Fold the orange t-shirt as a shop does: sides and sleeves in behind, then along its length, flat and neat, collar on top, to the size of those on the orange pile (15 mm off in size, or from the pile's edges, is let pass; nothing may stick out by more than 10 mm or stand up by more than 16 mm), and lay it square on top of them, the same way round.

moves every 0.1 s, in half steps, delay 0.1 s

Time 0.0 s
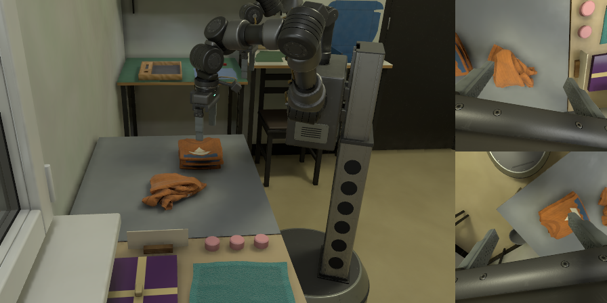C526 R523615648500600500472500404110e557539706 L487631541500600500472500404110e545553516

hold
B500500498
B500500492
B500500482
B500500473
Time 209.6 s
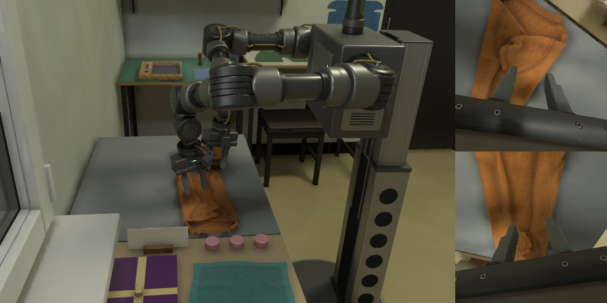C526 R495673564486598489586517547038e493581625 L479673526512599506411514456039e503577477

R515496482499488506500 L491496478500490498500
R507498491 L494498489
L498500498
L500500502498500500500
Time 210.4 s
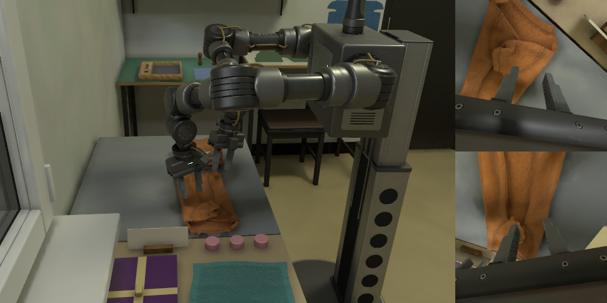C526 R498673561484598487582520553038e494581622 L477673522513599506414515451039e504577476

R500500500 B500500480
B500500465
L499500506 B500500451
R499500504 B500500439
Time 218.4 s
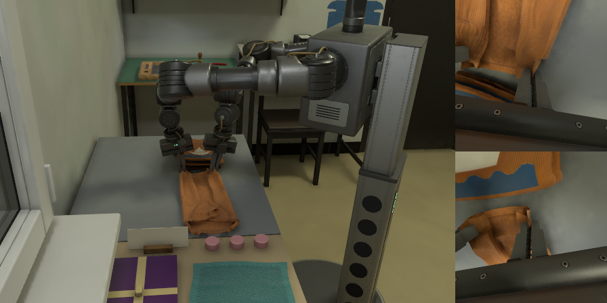C526 R492688594479598498596521518004e530597646 L465688590519598502403519482005e466590538

R503454509498504500500 L502452511
R504456511 L502454514500504500500
R506456515500504500500 L501458518500506500500
R507462521500504502500 L504462525500506502500
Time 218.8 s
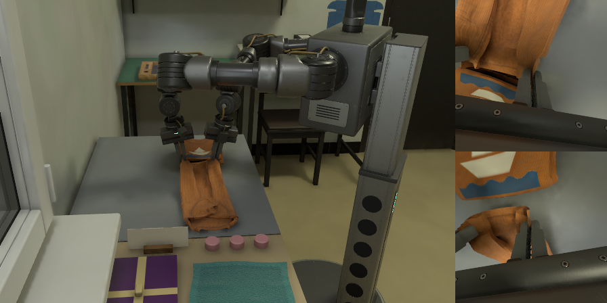C526 R493678596479598498597521516004e529591650 L465679593518598502403518484005e466584538

R504466529498504502500 L503466531502504502500
R503472535498504502500 L502472539502504502500e507474533
R500478538500504502500 L501478543500504502500e508480542
R500486540500504502500 L501484545500504502500e509490544
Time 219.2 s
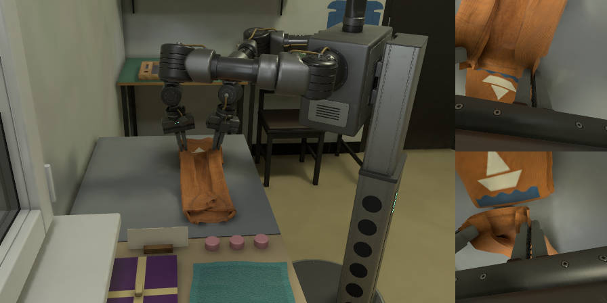C526 R493672603478597498597523513004e530587658 L465672601517599501402517487005e467579545

R501492545 L501492547500504502500e507496544
R499496546500502500500 L498496548502504502500
R499500544500502502500 L499500546
R500502540498502502500 L497502542
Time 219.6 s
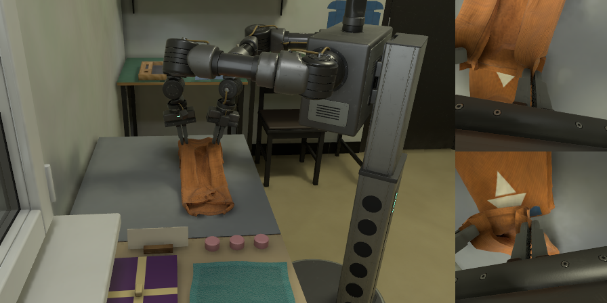C526 R493671612477597498597524511004e532586666 L465671610516599501402516490005e469579554

R500502536500502502500e510494536 L498502538500502502500
R499502530 L499502530
R499502522 L500500522
L498500510502500502500
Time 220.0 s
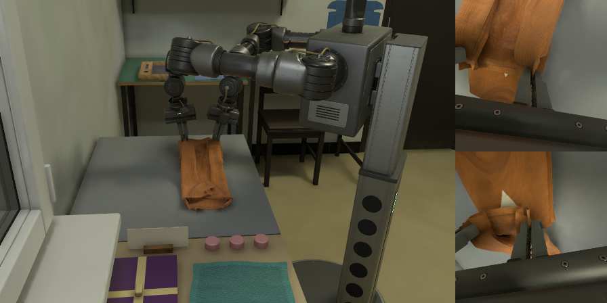C526 R493672618476597498596524510004e534586671 L465672617515599501402515490005e471580561

R500500502
L500500498500500500500
hold
hold
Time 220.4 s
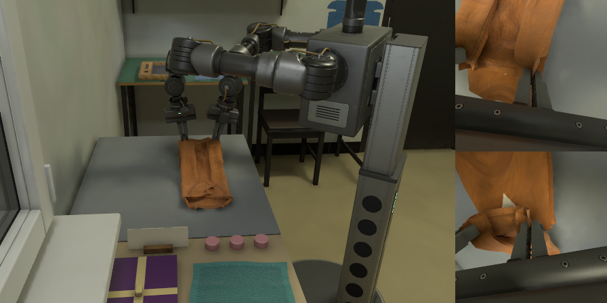C526 R493672619476597498596524510004e534586672 L465672617514599501402514490005e472580562

hold
R499500506 L499500508
R498500514 L498500514500500502500
R498502524 L498502524
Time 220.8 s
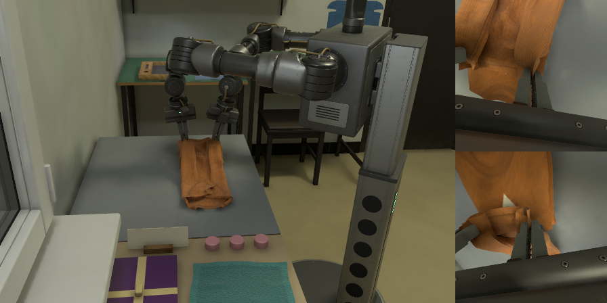C526 R492672620476597498596524510004e534586673 L465672619514599501401514490005e472580563

R499504532498500500500 L499504532499500504500
R498506536 L498504536
R498506540 L496506540499500504500
R496508540 L496506540
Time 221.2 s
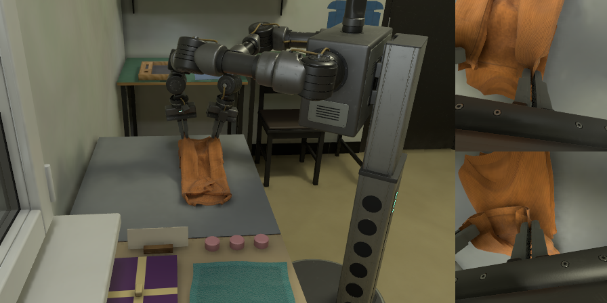C526 R492673628476597497597524510004e537586679 L464673626512599501401512490005e476581572

R496508540 L496508540501502504500
R496510538 L496510540
R496512540 L496512538499500504500
R496516536 L497514534
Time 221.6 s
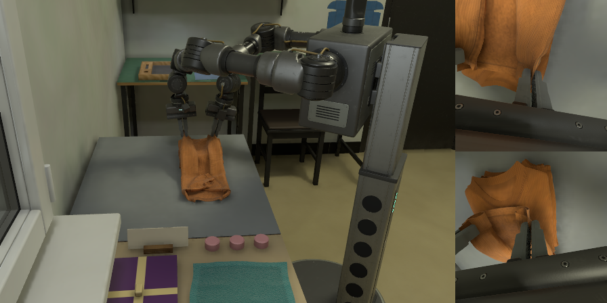C526 R491675635476597497597524510004e539587684 L463675633510599501401510490005e480583579

R499516530 L497516530
R500512522 L499512522502500502500
R499508516 L499508516
R499504508 L499504508
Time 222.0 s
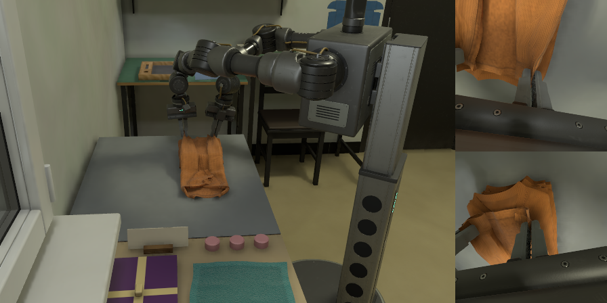C526 R491678641476597497597524510004e541589688 L463677639509600501401509490005e487587587

hold
hold
L500500500
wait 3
R500502500500502498500 L500504500
R500506500 L500506500
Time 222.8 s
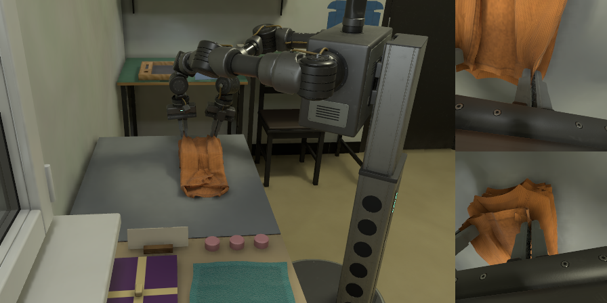C526 R491678641476597497597524510004e542590688 L463678640509600501401509490005e488588589

R500510500501500494500 L500510500
R500512502501500492500 L500512500
R500514502501500492500 L500514500
R500514502501500492500 L498514500
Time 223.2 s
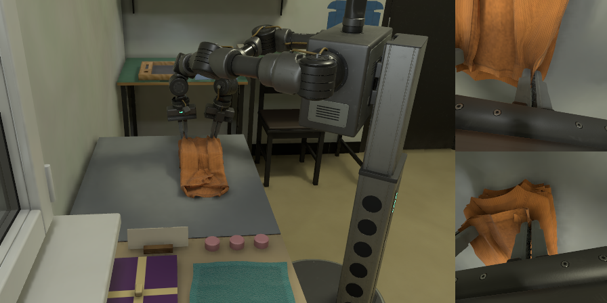C526 R490680642480598498598520509004e540591686 L463680640509600501401509490005e488590589

R500512502501500494500 L500512502
R500510500501500496500 L500510500
hold
hold
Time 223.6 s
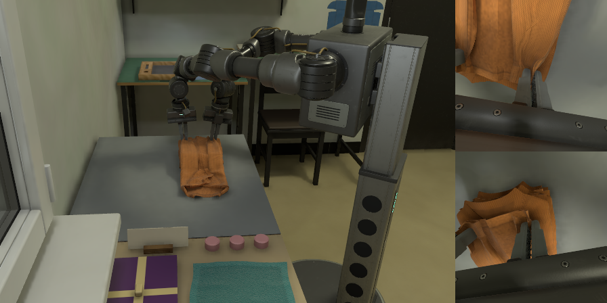C526 R490682642484599498598516509004e540592684 L463682640509600501401509490005e489591590

hold
R500502502500500498504 L498504502498502500510
R502502502500500498510
R506502503 L496504501
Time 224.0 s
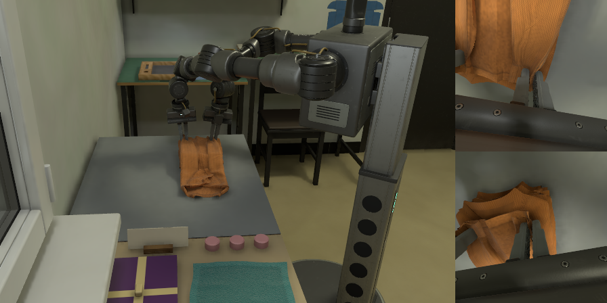C526 R491682642485599499598515510014e539592684 L462682640509600500401509491014e490592591

R508502501500500500508 L492502501500500500508
R510502502 L490502500
R510500502500500500508 L490502500500500502508
R510500502 L490502498
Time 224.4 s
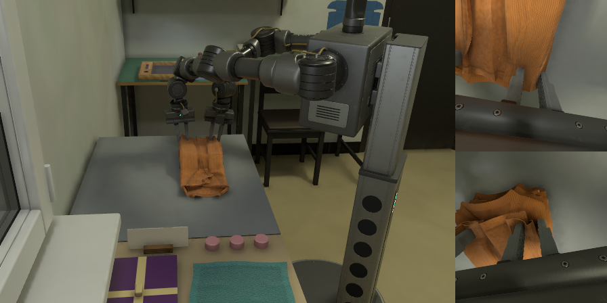C526 R492682642485599499598516510028e540592685 L461683640509600500401509491029e492593592

R510500500500500500504 L492502499500500500503
R508500499 L490500498
R506500501
L496502499
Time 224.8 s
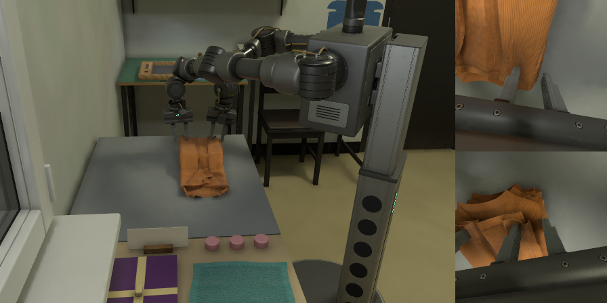C526 R494682642484599499598516510034e541592686 L459683640509600500401509491034e493594594

L498500500
R500494500 L498494500
R502486500e498482500 L496486499
R504472499 L496472499
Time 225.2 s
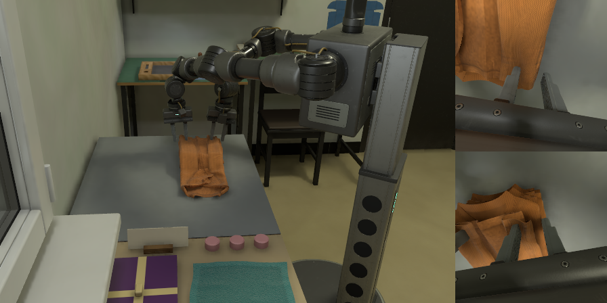C526 R494681643485599499598515509034e541590687 L459681640509600500401509491034e493593594

R506462499 L498460498
R506456499 L498454498
R505460497 L501460496
R503474496 L498474498
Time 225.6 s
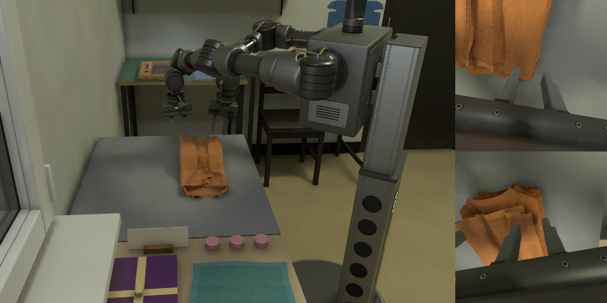C526 R495673642484599499598516509034e541584688 L458673639508600500401508491034e490586591

Le495484493
hold
hold
R500500500
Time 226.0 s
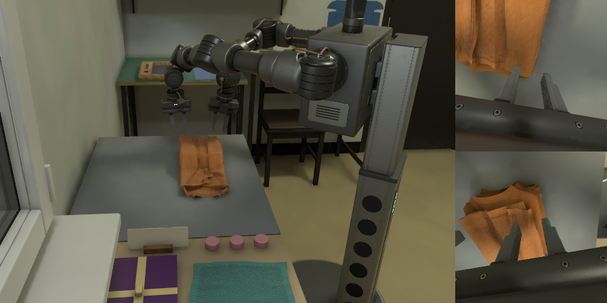C526 R496672642485599499598515509034e541584688 L458672639509600500401509491034e489584591

B500500501
B500500509
B500500523
R498500498 L499500496 B500500541
B500500555
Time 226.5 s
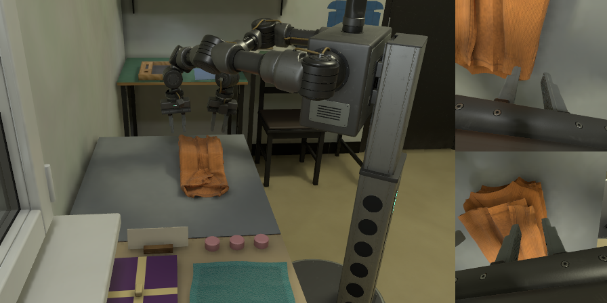C526 R494672639485599498598516512034e538584686 L457672635508600500401508488034e489584588

R497500493 B500500566
L499500496 B500500570
R500498498500498500500 B500500570
L502498500 B500500567
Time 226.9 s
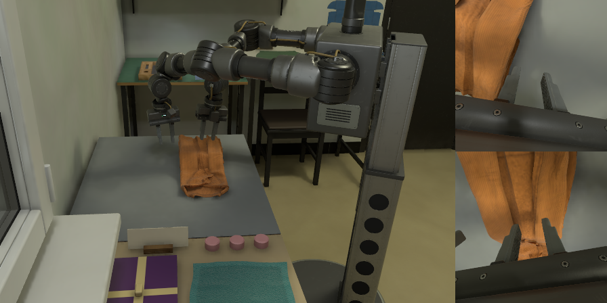C526 R483672614485599495594515532034e515584667 L447672602508600502406509468034e489584560

R502498502500500500500 B500500559
B500500545
L502500502 B500500529
R501500504 L501500506 B500500513
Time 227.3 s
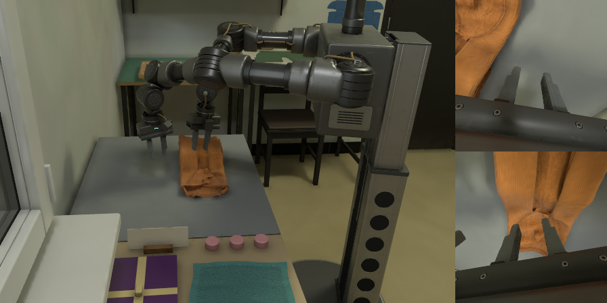C526 R479672595487599493588515546034e504584655 L445672578508600503411509455034e492584545

R501500506 L501500508
hold
hold
hold
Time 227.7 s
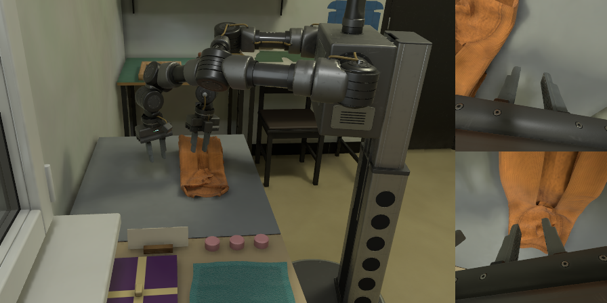C526 R478672593487599493587515548034e503584653 L445672576508600503412509453034e493585544

hold
R504500499502496500500 L502500498500506500500
R507500497502492502500 L504500499502512502500
R509500493503488505500 L507498495502520502500
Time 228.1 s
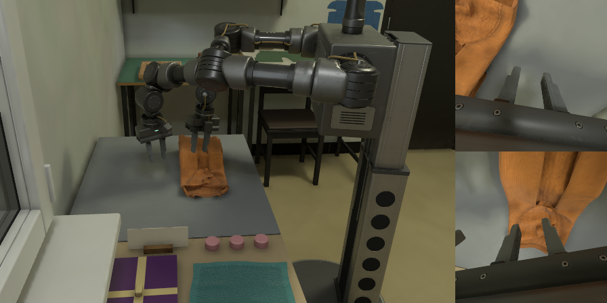C526 R478672593487599493586515549034e503583653 L445672576508600503412509454034e493584543

R513500492503486505503 L509498491502526502503
R516500488506482503500 L511500492502530502500
R516500488505480505500 L513500492502534502500
R518500489505478505500 L515500492502536502500
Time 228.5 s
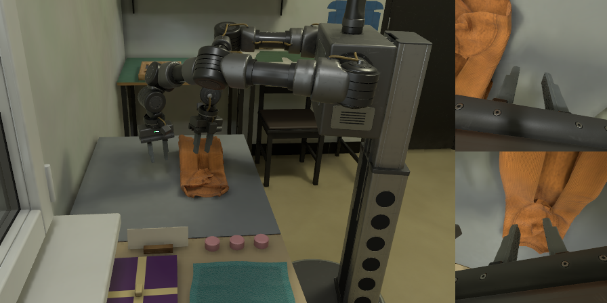C526 R481672591485599494580516558037e502583651 L447672574507600503405507470037e491581538

R518500489505478505500 L515500492504536503500
R518500487507480505500 L514500490504534503500
R518502487507480505500 L514500490504534503500
R516502486508478503500 L516500490502536502503
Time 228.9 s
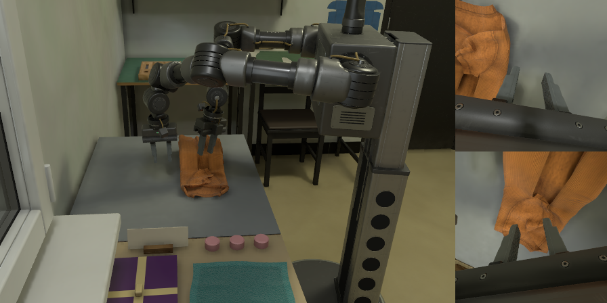C526 R485672588481598496568516571037e502582646 L450672572505600504400506499037e489577530

R516502486508480503503 L515500492502536502500
R516500486506480503500e500482474 L515502494502534502500
R517500484506480503500e501470466 L515502492502534502500
R516502486508480503500e501474466 L516502490502536502500
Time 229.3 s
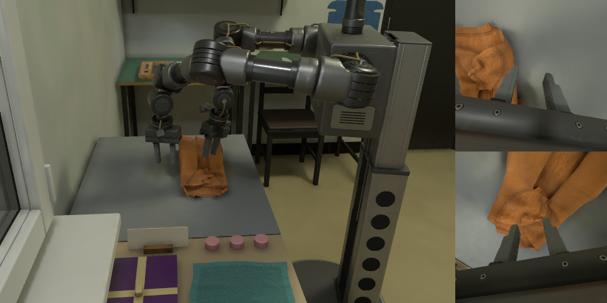C526 R488672586480598498558514580040e502580642 L453672571505600504402504521040e489575527

R517502484508480503500 L516500490501536504500
R517502484506480503500 L515502492501536504500
R514504486506480501500 L515502492502534502503
R515502484506480501503 L518502491502534502500e499496480
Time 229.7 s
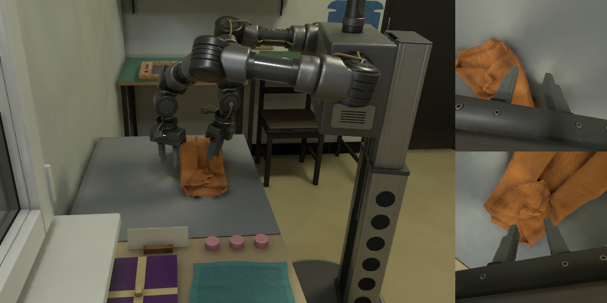C526 R492673582477597499544511589040e502577635 L457673569503600504413501549040e489572523

R515502482508480503500 L518502491502534502500e498504475
R517502482508480503500 L518504491502536502500
R517504482506480501500 L518502491501536504500
R517506482506480501500 L520506491501536504500
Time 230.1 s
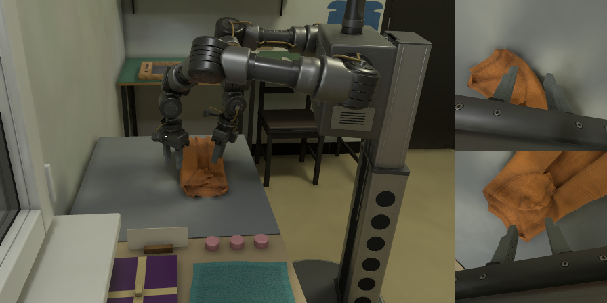C526 R495673579476597501530506595043e503577629 L460674567502600504428498569043e488571519

R515506482506480501500 L519506493502534502500
R515506482506480501500 L520508491502534502500e499502484
R515508482508480501503 L518508491501534504503e498510477
R513512480508482501500 L519510493501536504500
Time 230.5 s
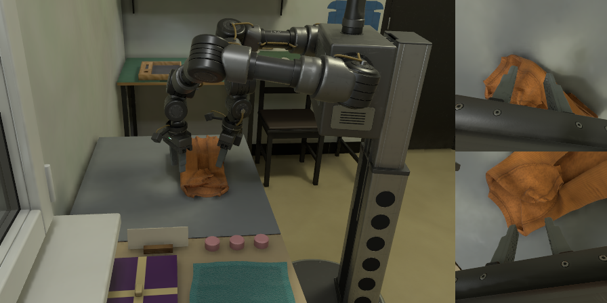C526 R498675575475597502515502599043e504577623 L464675565501600505448496585043e488571515

R513514480508482501500 L519512493502536502500
R513516480506480501500 L517516493502536502500
R513518480508480501500 L517520495502534502500
R511528482508482499500 L515528496502530502500e498520489
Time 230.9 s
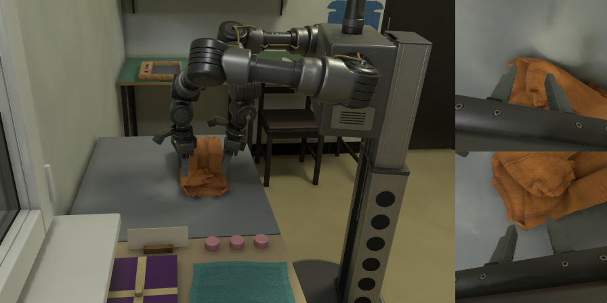C526 R501678571474596503502497600046e506579616 L468678564500600506472494596046e488572513

R509536483508486499500 L513538496504526503500e497536483
R504540486506490501500 L509542497504520503500e496538485
R504536490504492501500 L504534501502512502500
R503520496e500522498 L502520500
